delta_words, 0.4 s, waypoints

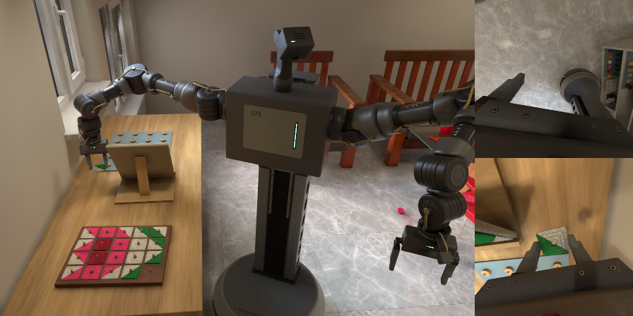R -599 865 1377, 0 100 0, -98 0 -19, 55. L 463 716 655, 0 100 0, -93 0 36, 110. Base. Camera 947, 1 51 86, 100 -1 0

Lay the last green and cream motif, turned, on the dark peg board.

R left 12 down 1 near 121 ccw 3 close 15 L down 1 tipaway 0 B500500500
